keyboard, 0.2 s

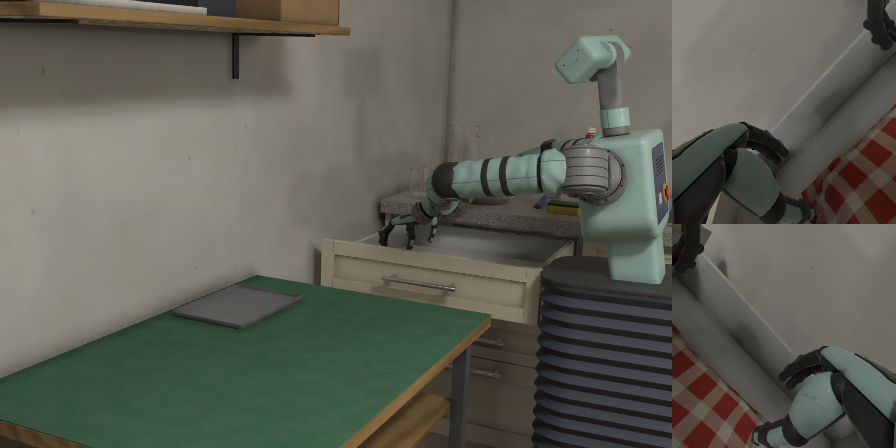R 261 526 2440, -18 98 8, -88 -20 43, 54, tips 12 6 105, 18 73 105, 4 73 105. L 180 526 2274, -18 98 9, 88 20 -43, 55, tips 13 -6 104, 18 -73 105, 3 -73 105. Base. Camera 1369, 1 20 98, 100 -3 0

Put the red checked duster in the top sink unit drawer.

R> d25 r30 s16 l2 z7 thumb 0 -11 0 index 0 12 0 middle 0 11 1 L> d24 r30 s18 k1 l1 z8 thumb 0 10 0 index 0 -11 0 middle 0 -11 0
